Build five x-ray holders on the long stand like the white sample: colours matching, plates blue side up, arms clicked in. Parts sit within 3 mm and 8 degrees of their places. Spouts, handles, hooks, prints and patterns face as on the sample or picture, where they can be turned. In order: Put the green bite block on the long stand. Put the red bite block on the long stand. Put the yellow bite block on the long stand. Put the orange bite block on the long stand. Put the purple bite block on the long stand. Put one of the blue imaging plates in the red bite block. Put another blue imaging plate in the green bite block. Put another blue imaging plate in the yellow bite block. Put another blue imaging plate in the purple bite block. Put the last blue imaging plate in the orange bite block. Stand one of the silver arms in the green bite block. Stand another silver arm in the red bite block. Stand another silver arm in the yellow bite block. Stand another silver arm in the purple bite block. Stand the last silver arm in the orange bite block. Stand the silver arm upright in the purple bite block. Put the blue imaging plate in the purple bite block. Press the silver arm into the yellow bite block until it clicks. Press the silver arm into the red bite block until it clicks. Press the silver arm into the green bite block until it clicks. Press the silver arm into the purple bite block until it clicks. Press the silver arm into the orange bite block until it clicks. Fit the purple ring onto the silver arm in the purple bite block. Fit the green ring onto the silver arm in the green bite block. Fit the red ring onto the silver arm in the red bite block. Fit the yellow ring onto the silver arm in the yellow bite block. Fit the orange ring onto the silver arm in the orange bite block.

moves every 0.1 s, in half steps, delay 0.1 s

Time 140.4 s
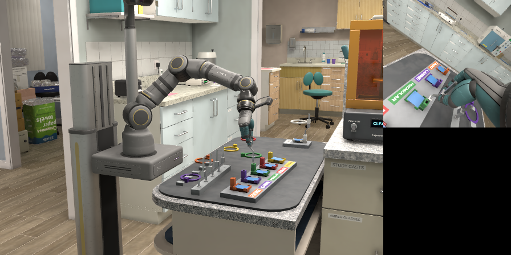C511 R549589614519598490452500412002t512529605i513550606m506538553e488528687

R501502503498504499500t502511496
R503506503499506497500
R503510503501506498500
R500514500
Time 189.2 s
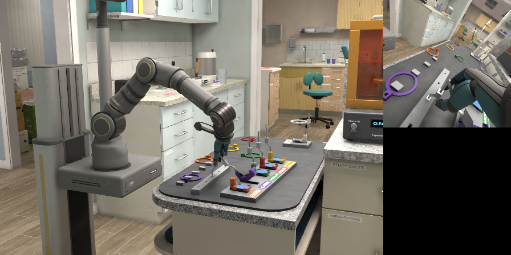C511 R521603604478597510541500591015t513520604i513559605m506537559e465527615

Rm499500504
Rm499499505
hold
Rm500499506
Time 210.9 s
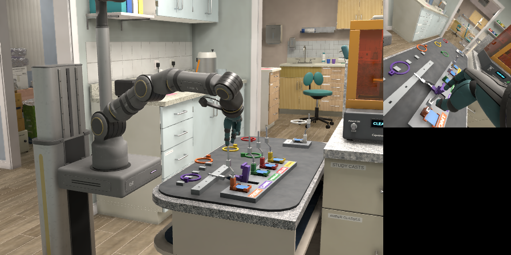C511 R529576575486599508548500587015t512520605i513558605m506536562e466539596

hold
hold
hold
hold
B500496500
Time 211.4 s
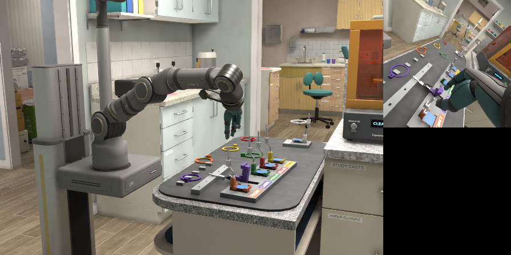C511 R529573575486599508548500588015t512520605i513558605m506536562e466540595

B500488500
B500478500
B500469500
R497498497 B500460500
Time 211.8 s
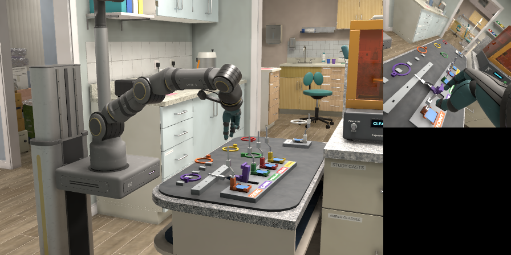C511 R526573569486599508548500588015t512520605i513558605m506536562e463540588

B500453500
B500447500
B500441500
B500436500
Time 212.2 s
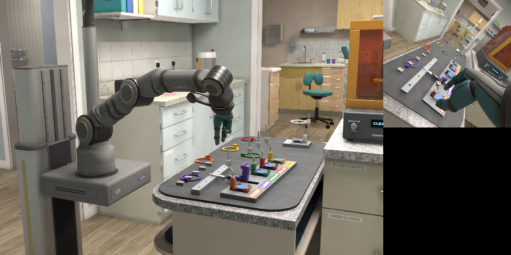C511 R518573550486599508548500588015t512520605i513558605m506536562e454540567

B500433500
B500430500
B500429500
B500429500
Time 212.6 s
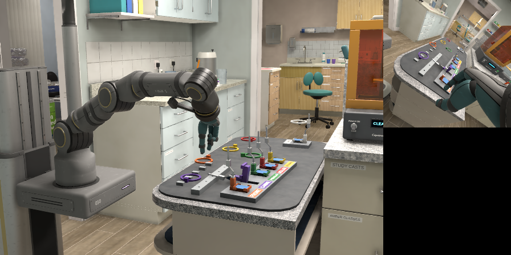C511 R506573523486599508548500588015t512520605i513558605m506536562e442540540

B500430500
B500432500
B500436500
B500441500
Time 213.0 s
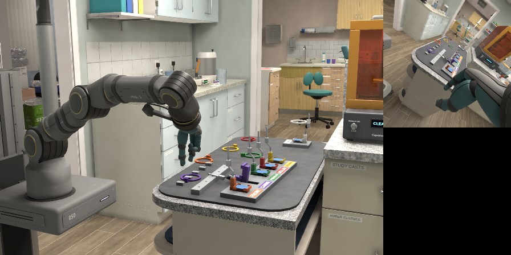C511 R494573496486599508548500588015t512520605i513558605m506536562e430540514

B500447499
B500454499
B500461500
B500469500
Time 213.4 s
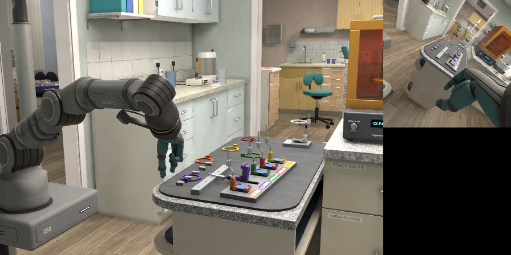C511 R485573476486599508549500587015t512520605i513558605m506536562e421540495

B500477500
B500487500
hold
hold
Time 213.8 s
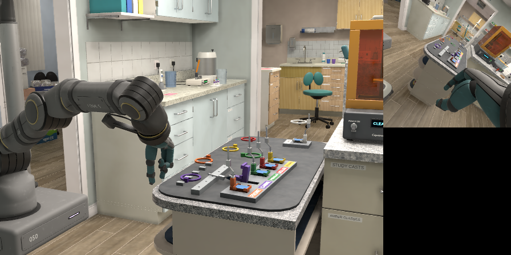C511 R481573468486599508549499587015t512520605i513558605m506536562e419540489

hold
hold
hold
B504500500
